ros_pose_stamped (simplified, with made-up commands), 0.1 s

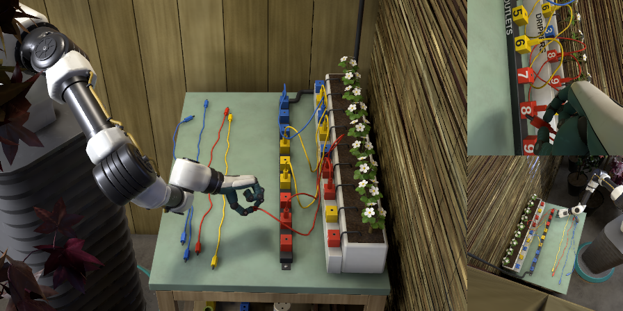R 258 -535 93, 8 -61 -79, 98 -11 18, 1, tips 18 35 107, 19 57 108, 6 45 62, -10 43 56, -22 42 51. Base. Camera -593 -1267 1242, 55 52 -65, 66 -75 -4
pose: {position: {x: 0.2582, y: -0.5349, z: 0.0932}, orientation: {x: 0.722, y: 0.611, z: -0.177, w: 0.273}}
gripper: {position: 0.0010}
thumb: {thumb_x: 0.0179, thumb_y: 0.0348, thumb_z: 0.1069}
index: {index_x: 0.0188, index_y: 0.0566, index_z: 0.1075}
middle: {middle_x: 0.0063, middle_y: 0.0450, middle_z: 0.0622}
ring: {ring_x: -0.0104, ring_y: 0.0425, ring_z: 0.0558}
little: {little_x: -0.0220, little_y: 0.0416, little_z: 0.0510}
base: {forward: 0.0000, left: 0.0000, turn_left: 0.000}

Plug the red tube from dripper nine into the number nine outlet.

pose: {position: {x: 0.2498, y: -0.5732, z: 0.0992}, orientation: {x: 0.644, y: 0.634, z: -0.243, w: 0.353}}
gripper: {position: 0.0000}
thumb: {thumb_x: 0.0202, thumb_y: 0.0567, thumb_z: 0.0916}
index: {index_x: 0.0228, index_y: 0.0366, index_z: 0.0938}
ring: {ring_x: -0.0106, ring_y: 0.0428, ring_z: 0.0554}
little: {little_x: -0.0214, little_y: 0.0411, little_z: 0.0514}
base: {forward: 0.0000, left: -0.0002, turn_left: 0.000}
